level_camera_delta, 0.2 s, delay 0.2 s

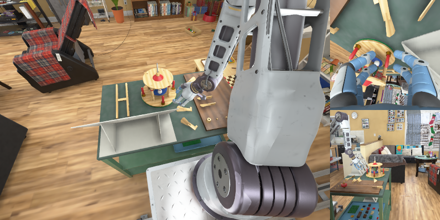R 79 576 484, -42 85 33, -33 20 -92, 40, tips 18 -28 147, 18 28 147, -18 28 147, -18 -28 147. Base. Camera 703, 0 82 57, 100 0 0

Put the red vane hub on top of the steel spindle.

R572488503524430482526t500488500i500513500m500513500r500487500 B500500500
